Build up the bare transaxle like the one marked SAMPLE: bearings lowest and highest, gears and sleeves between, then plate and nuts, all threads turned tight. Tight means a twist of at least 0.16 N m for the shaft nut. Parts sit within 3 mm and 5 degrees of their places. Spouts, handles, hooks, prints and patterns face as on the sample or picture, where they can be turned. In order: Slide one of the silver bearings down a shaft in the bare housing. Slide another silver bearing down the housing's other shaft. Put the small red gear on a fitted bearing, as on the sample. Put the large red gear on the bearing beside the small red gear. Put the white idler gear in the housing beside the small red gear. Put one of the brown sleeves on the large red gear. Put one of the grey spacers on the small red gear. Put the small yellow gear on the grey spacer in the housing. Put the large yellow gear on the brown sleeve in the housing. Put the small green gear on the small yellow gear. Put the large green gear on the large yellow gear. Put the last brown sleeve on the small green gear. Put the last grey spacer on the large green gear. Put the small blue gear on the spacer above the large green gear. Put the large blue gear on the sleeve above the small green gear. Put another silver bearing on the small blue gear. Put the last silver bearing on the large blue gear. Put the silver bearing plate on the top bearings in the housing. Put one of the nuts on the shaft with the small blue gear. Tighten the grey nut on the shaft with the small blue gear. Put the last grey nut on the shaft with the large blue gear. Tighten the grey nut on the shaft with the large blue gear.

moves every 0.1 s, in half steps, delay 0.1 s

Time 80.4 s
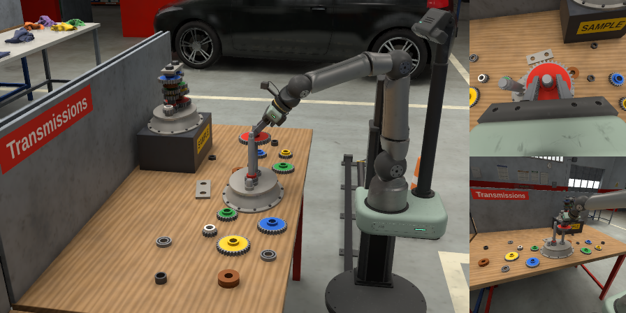C524 R513672680434574512518500598033e637616700

R503584500500500503490
R503578500500500500490
R503568500500500500490
R503548500
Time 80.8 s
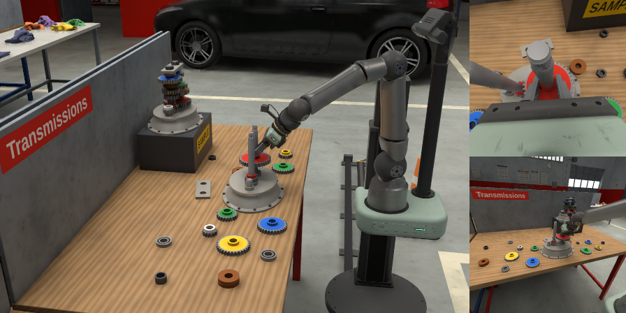C524 R513692680434574512518500598032e632616699

R501530498500500500510
R501512498
hold
hold
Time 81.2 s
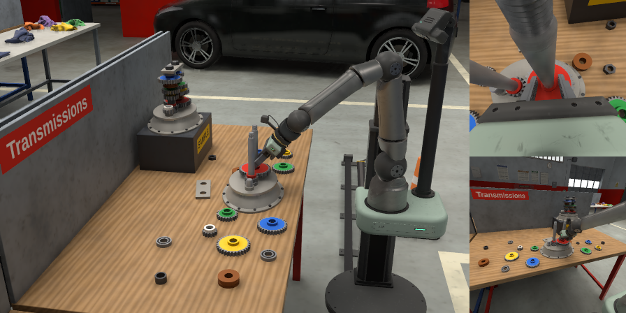C524 R513700680434574512518500598042e629616699

hold
R521488497
R542476488
R548470462
